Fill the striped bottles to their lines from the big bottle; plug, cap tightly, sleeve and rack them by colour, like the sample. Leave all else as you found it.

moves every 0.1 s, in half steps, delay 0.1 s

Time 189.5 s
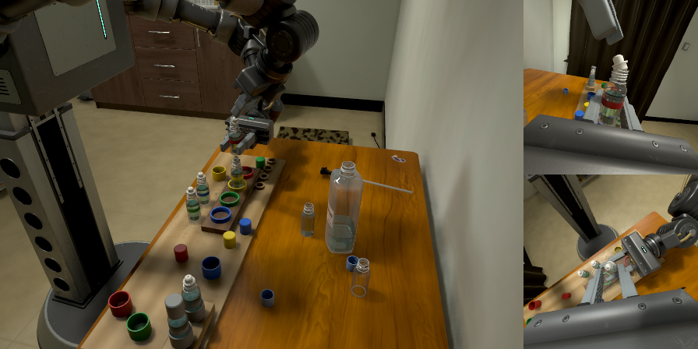C533 R485586445454580539564500576026e450507404 L479607440461500408408500539029e487576561

hold
hold
R497504499500506500500
R493508498501512502500
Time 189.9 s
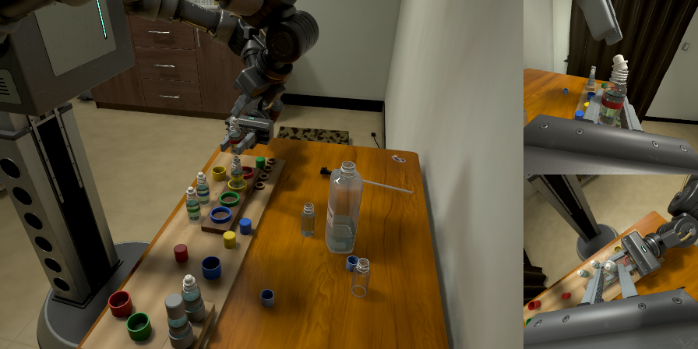C533 R486586444454580539565500576026e450507403 L479607440461500408408500539029e487576561

R490512497503518503500
R489514500503522503500e489512442
R488516502503516501500e491512452
R489512506500508500500
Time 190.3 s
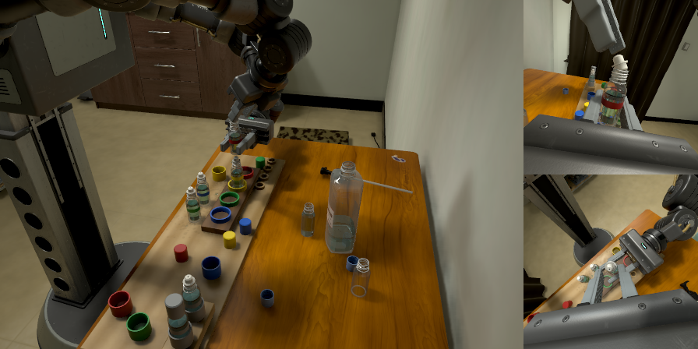C533 R484589444458579546574500567026e449510395 L479607440461500408408500539029e487576561

R494508507
R496506506
hold
R498502501
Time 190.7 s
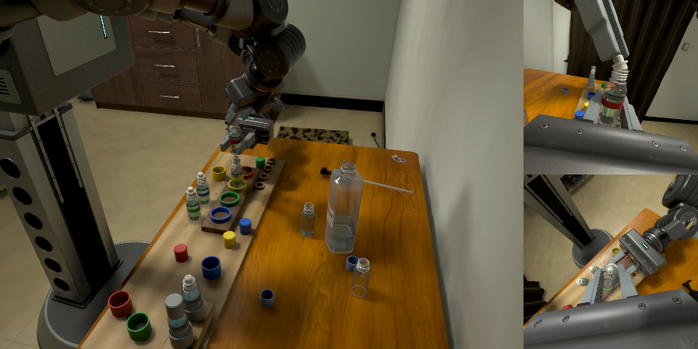C533 R483591445459579546575500566026e449511391 L479607441461500408408500539029e487576561

hold
hold
hold
R500502500
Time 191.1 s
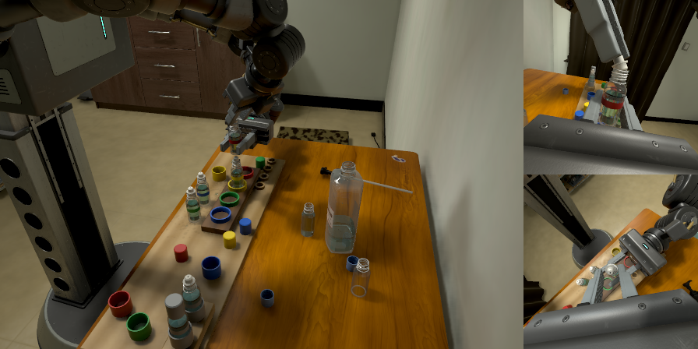C533 R482591445459579546575500566026e449511391 L479607440461500408408500539029e487576561

R500504500
R498504501
hold
R498502501
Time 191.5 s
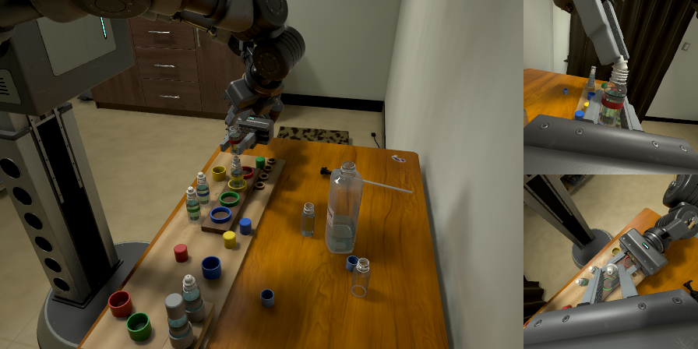C533 R482592446459579546575500566026e449512391 L479607440461500408408500539029e487576561

hold
R500500500500500500480
hold
hold
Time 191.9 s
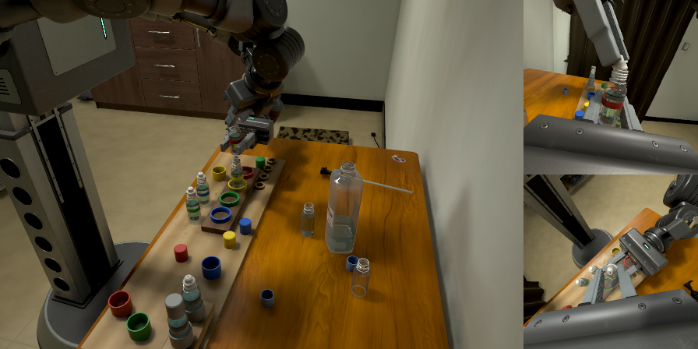C533 R482592446459579546575500566017e449512391 L479607440461500408408500539029e487576561

hold
hold
hold
hold
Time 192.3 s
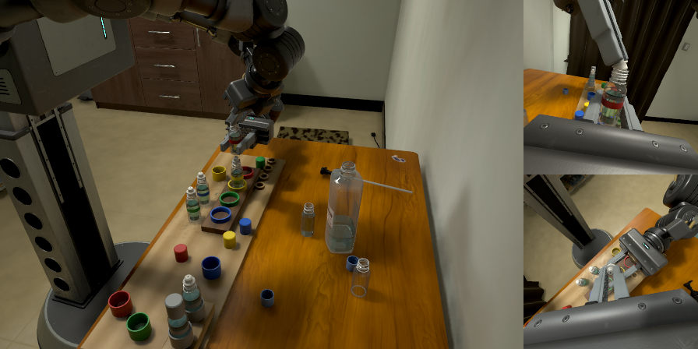C533 R482592446459579546575500566011e449512391 L479607440461500408408500539029e487576561

R498496501497500499504
R498492501493500494500
R499486503490500491500
R499484503486500486500
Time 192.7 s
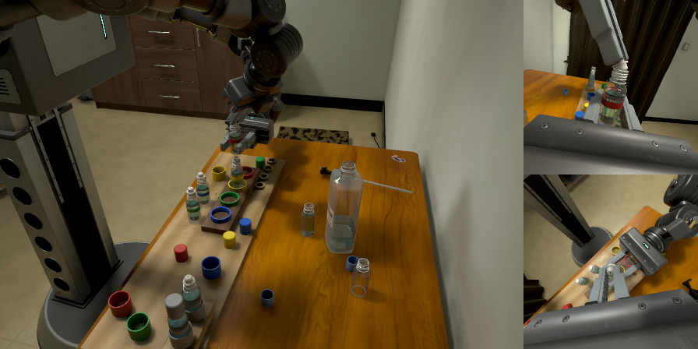C533 R482591446461581544575500566011e449511391 L479607440461499408408500539029e487576561

R501484504480500482500
R501486504474500478500 L500508500501500502500
R500494504472500476500 L500500500496500501500
R499498503471500475500 L500498500494500502500
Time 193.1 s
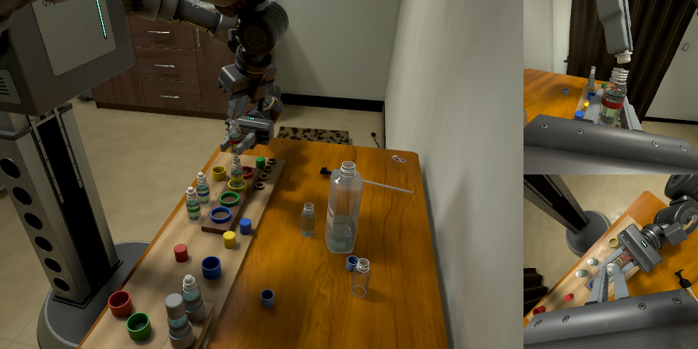C533 R482589446473591531575500566011e447504393 L479607440461499408408500539029e487576561

R499498503471500475500 L500496500494498502500
R499500503471500475500
R497502503472500476500 L500498500496500501500
R497502503475500479500
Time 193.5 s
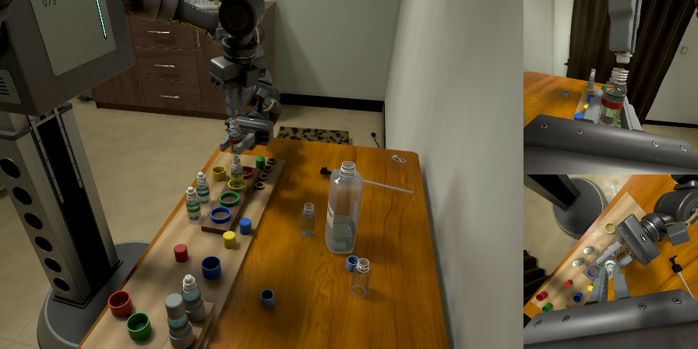C533 R482589447490599512575500566011e445496398 L479607440461496408408500539029e486578561

R499500503483500483500
R500500500489500489500
R499500498
hold
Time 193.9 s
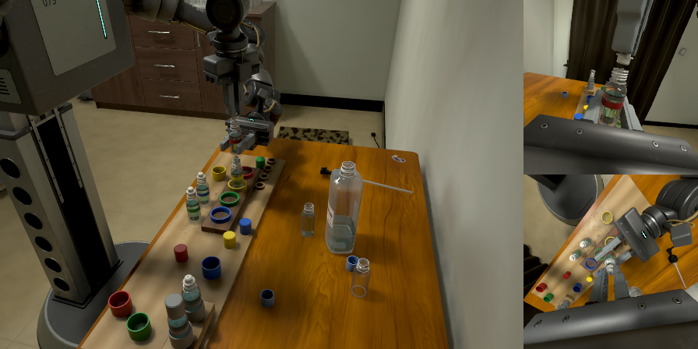C533 R482589447500600501575500566011e444492404 L479607440461495408408500539029e486579561

hold
hold
R500502500
R499504498
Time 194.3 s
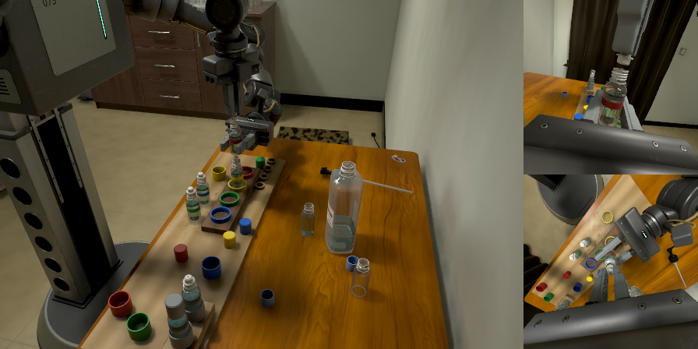C533 R482589447500600501575500566011e444492404 L479607440461495408408500539029e486579561

R499510498
R499516498
R500518500
R500518500
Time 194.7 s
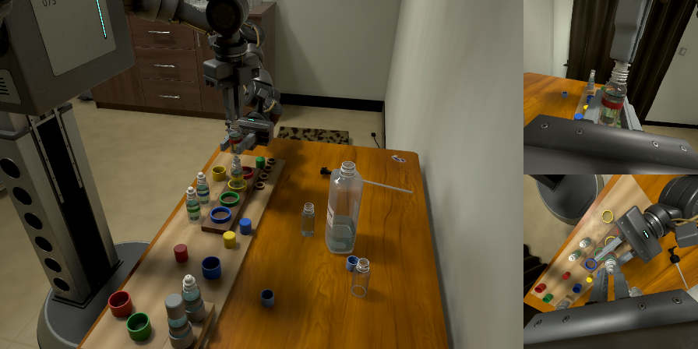C533 R482592447500600501575500566011e444493404 L479607440461495408408500539029e486579561

R500514500
R500510500
hold
hold
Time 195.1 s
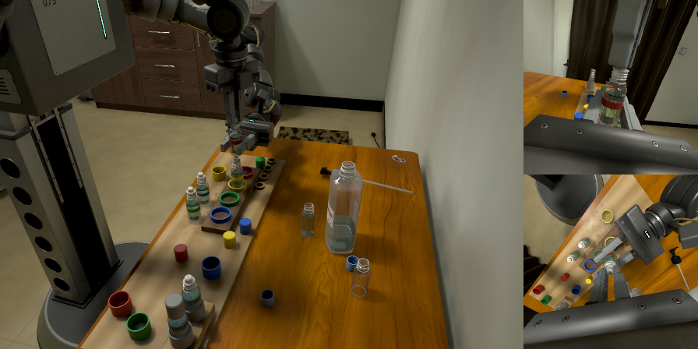C533 R482593447500600501575500566011e445495404 L479607441461495408408500539029e485579561

R497502499
R497500499
R498498501
R500496500
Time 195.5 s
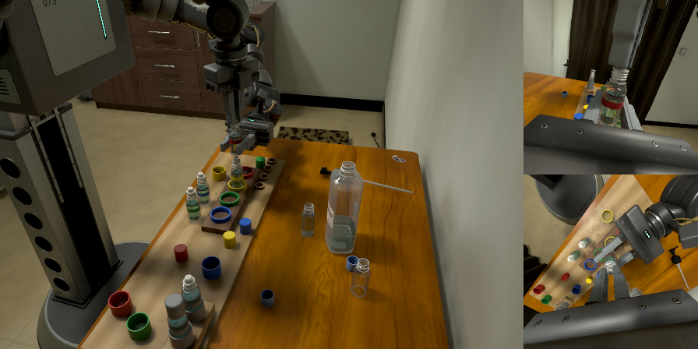C533 R482593447500600501575500566011e445494404 L479607440461495408408500539029e486579561

hold
R500498500
hold
hold
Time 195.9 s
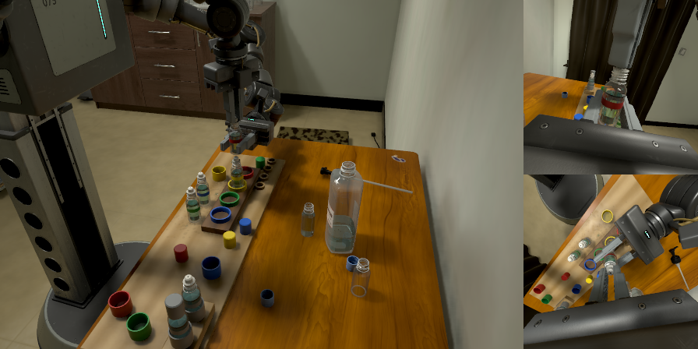C533 R482593447500600501575500566011e445494404 L479607440461495408408500539029e486579561

R500500500
R500502500500500500530
hold
hold
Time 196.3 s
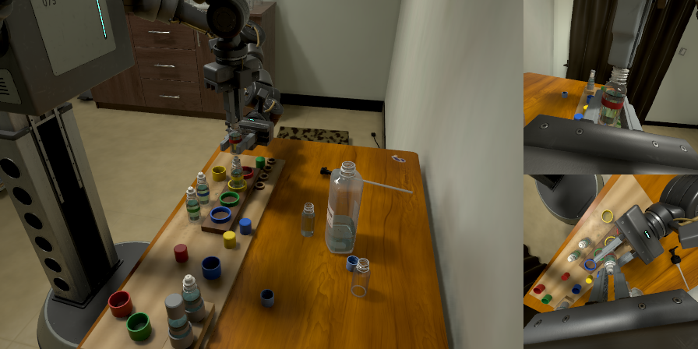C533 R482593447500600501575500566011e445494404 L479607440461495408408500539029e486579561

hold
hold
hold
R498498501
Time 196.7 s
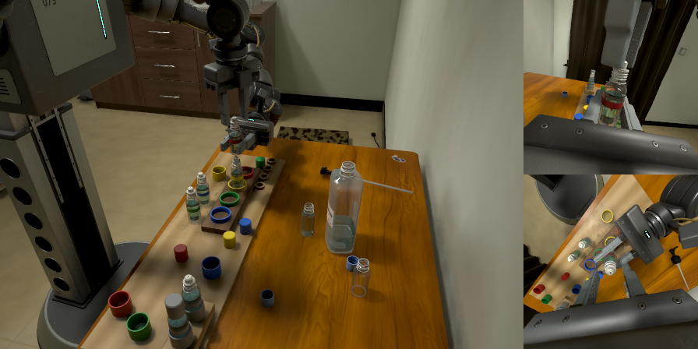C533 R482593447500600501575500566041e445494404 L479607440461495408408500539029e486579561

R498486501
R499466498
R498440494
R493426488
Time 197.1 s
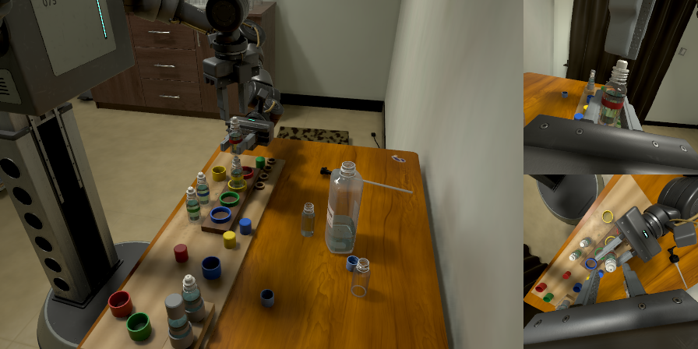C533 R482588447500600501575500566041e444492404 L479607440461495408408500539029e486579561

R483448472
R476486453
R469532435
R464562426
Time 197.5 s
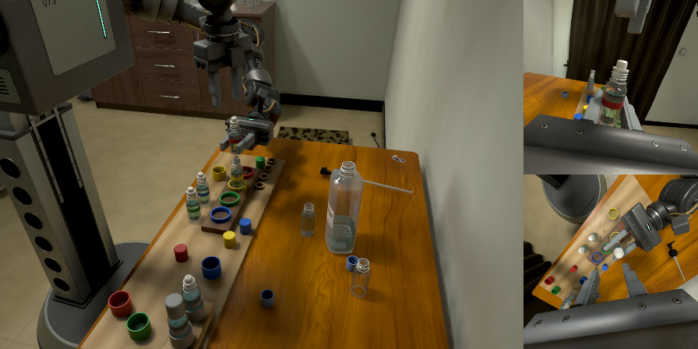C533 R479580442500600501575499566041e439486399 L479607441461495408408500539029e486579561

R461580425
R459582426
R460582427
R460582427
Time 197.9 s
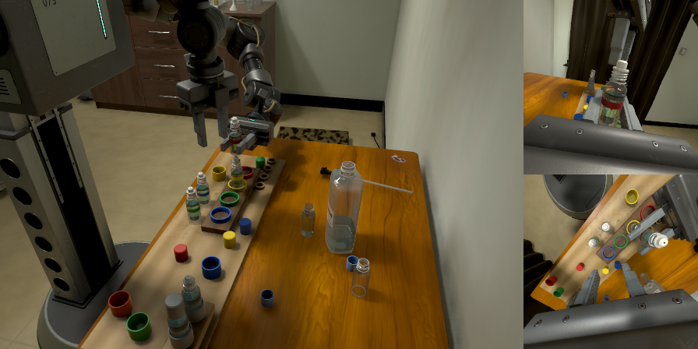C533 R471596425500600501575499566041e438493384 L479607440461495408408500539029e486579561

R461582425
R462580427
R459582426e482572430
R462580427e478574429
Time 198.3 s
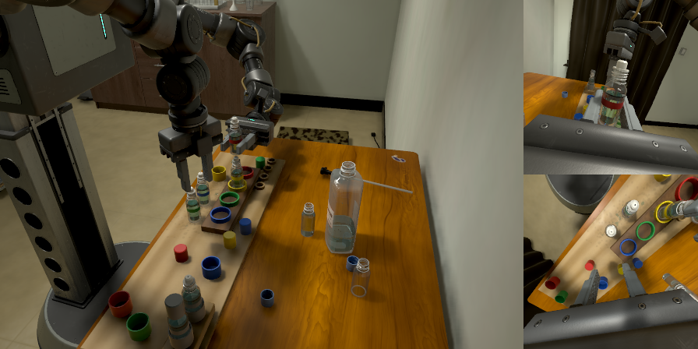C533 R463613410500600501575499566041e436504371 L479607440461495408408500539029e486579561

R463580431e475584433
R469574439e470578437
R477558455e478560459
R486538473e489534481
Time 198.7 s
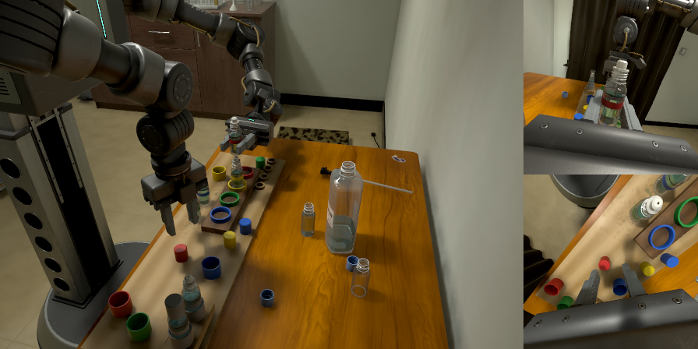C533 R456629397500600501575500566041e431520357 L479607440461495408408500539029e486579561

R494518489e495514491
hold
hold
hold
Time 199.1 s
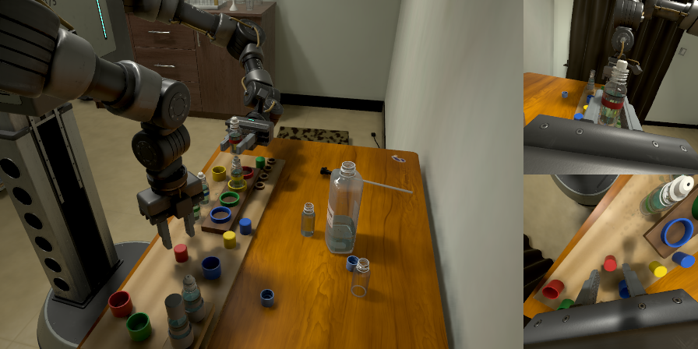C533 R455632395500600501575500566041e429525354 L479607440461495408408500539029e486579561

hold
R500510500
R498522501498500501500
R498540501
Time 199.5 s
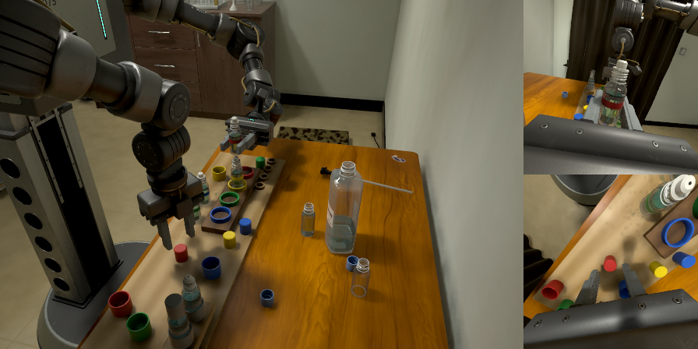C533 R455633395500600501575500566041e429525354 L479607440461495408408500539029e486579561

R500550500
R499544498
R499528498
R498512501
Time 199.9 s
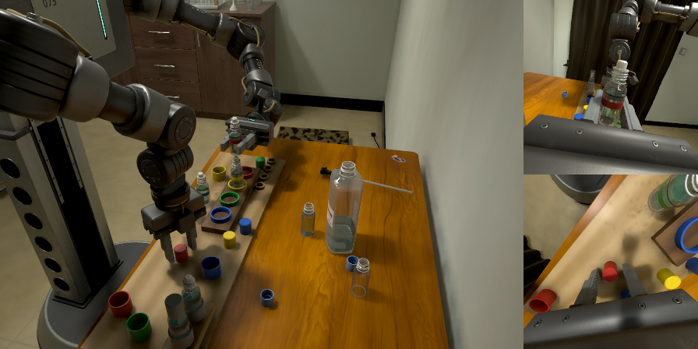C533 R455642395499600500575501566041e431532355 L479607440461495408408500539029e486579561

hold
hold
R500500500500500500469
hold
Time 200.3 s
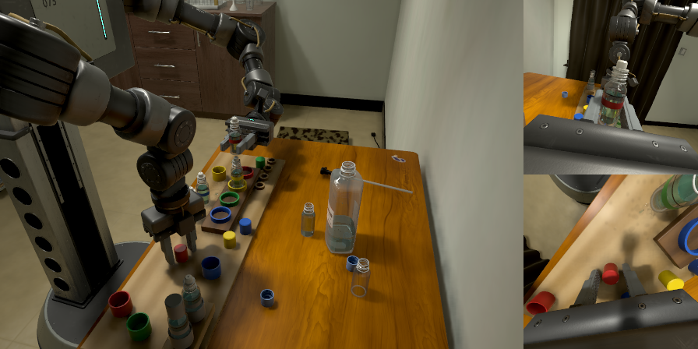C533 R454643395500600500575500566041e432533355 L479607440461495408408500539029e486579561

hold
hold
R501496502
R504486505
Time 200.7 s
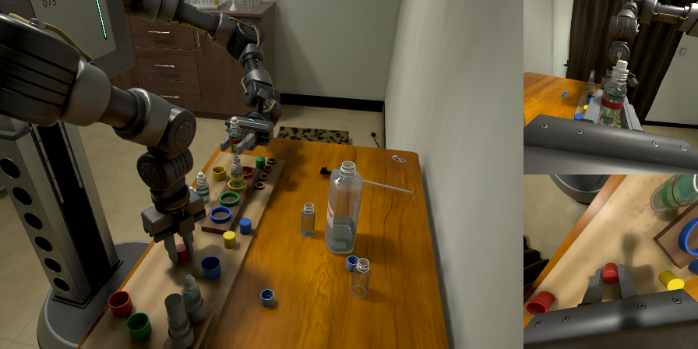C533 R454643395500600500575500566025e432533355 L479607440461495408408500539029e486579561

R507470512500496500500
R515448529500490500500
R522428547500486500500
R531412561500484500500
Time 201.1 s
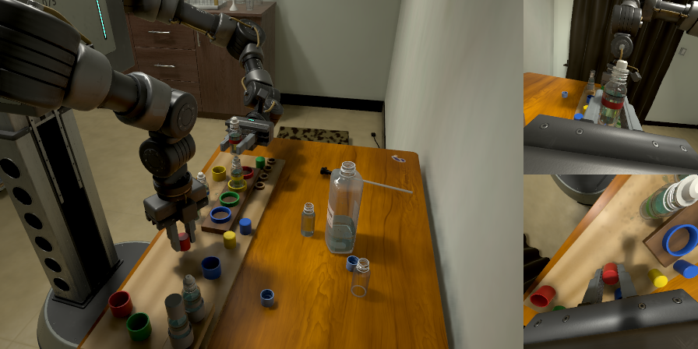C533 R457636399500600500572500569025e432529356 L479607440461495408408500539029e486579561

R534408566500484500500
R534408566500482500500e523428555
R534408568500482500500e520426559
R536408568500482500500e516432560
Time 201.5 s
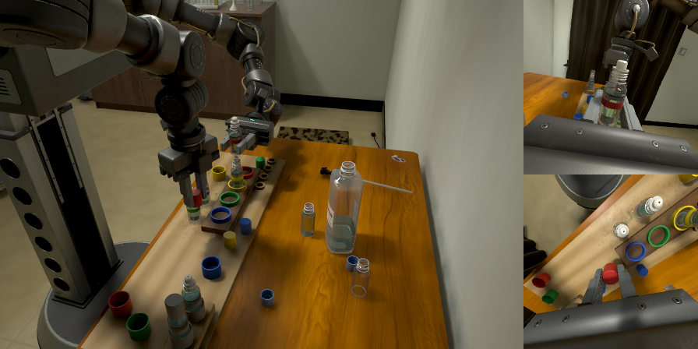C533 R463617412500600500563500577025e437516366 L479607440461495408408500539029e486579561

R536408568500484500500e512438560
R535408566500482500500e505436560
R534408566500482500500e502436563
R534408568501482502500
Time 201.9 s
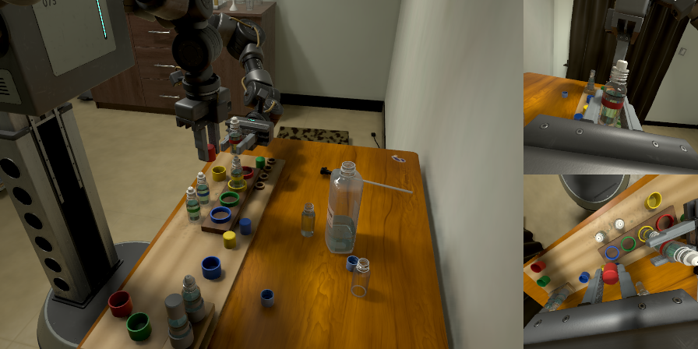C533 R470599425500600500553500585025e440502378 L479607440461495408408500539029e486579561

R534412566500484500500
R535424566500484500500
R533442565500484500500
R530482557500484500500
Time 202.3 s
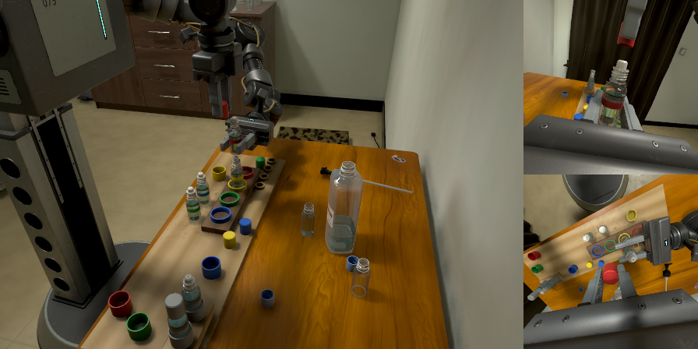C533 R477582439500600500543500590025e440491392 L479607440461495408408500539029e486579561

R525520548502486499500
R516546530502490499500
R509550514
R503540503500498500500
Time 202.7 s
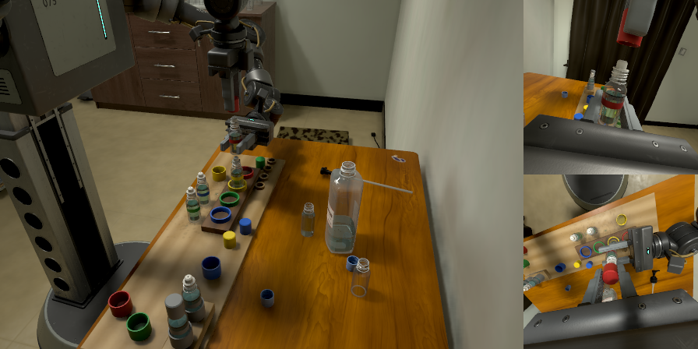C533 R482586447499600500535500594025e444493402 L479607440461495408408500539029e486579561

R500526500
R498512501
hold
hold
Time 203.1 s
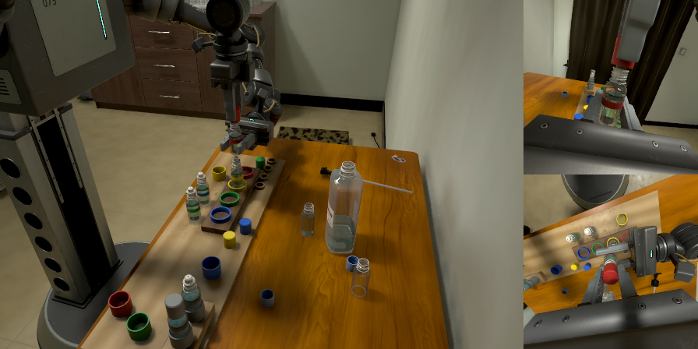C533 R482591447499600500535500594025e446497402 L479607440461495408408500539029e486579561

hold
hold
R500502500
R500504500
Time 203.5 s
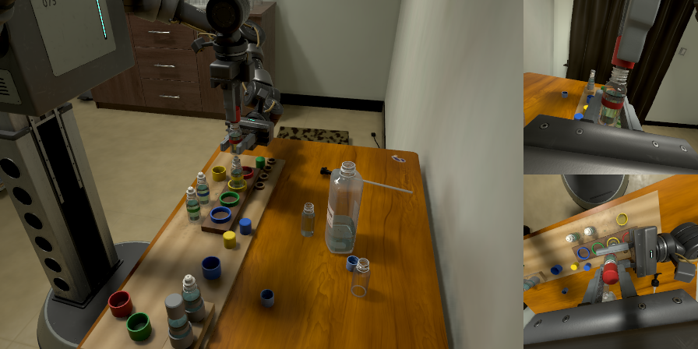C533 R482591447499600500535500594025e446497402 L479607440461495408408500539029e486579561

R499512498
R499518498
R497520499
R498514501
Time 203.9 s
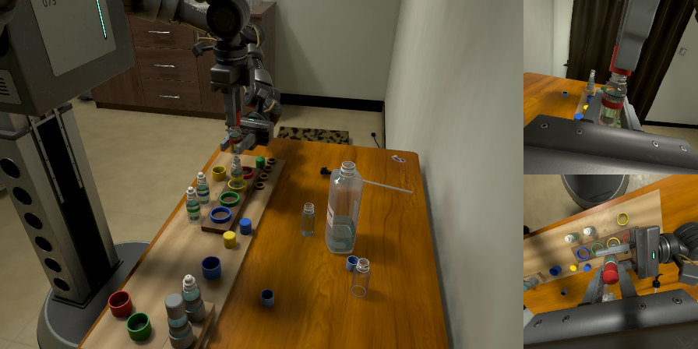C533 R482593447499600500535500594025e446498402 L479607440461495408408500539029e486579561

R500508500
hold
hold
R500502500499500498500
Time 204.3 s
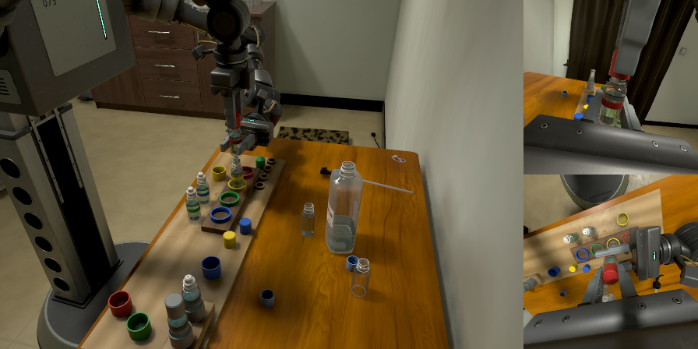C533 R482594447499600500535500594025e447499402 L479607440461495408408500539029e486579561

hold
hold
hold
R499504498
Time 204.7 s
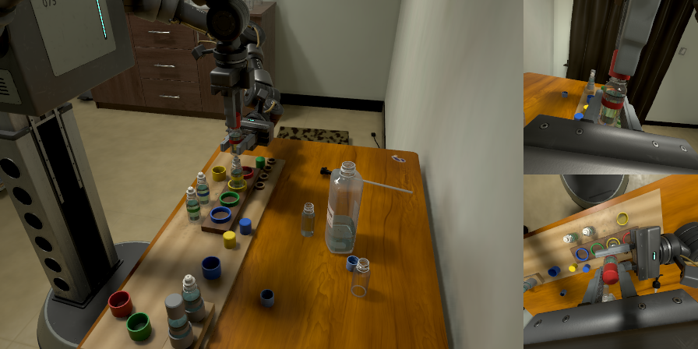C533 R482594447500600500535500594025e447499402 L479607440461495408408500539029e486579561

hold
hold
hold
hold
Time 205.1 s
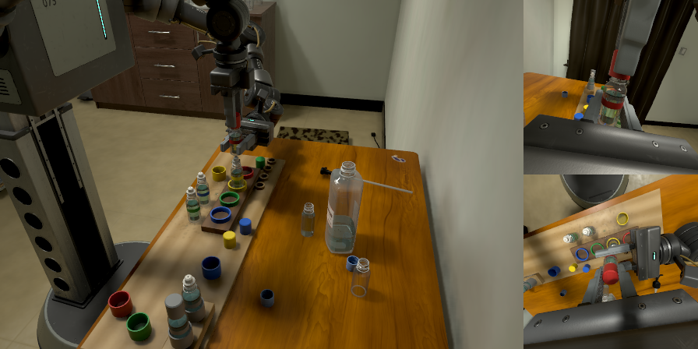C533 R482594447500600500535500594025e447499402 L479607440461495408408500539029e486579561

R500504500500534500500
R500504500500568500500
R500504500500598500500
R499504498500610500500
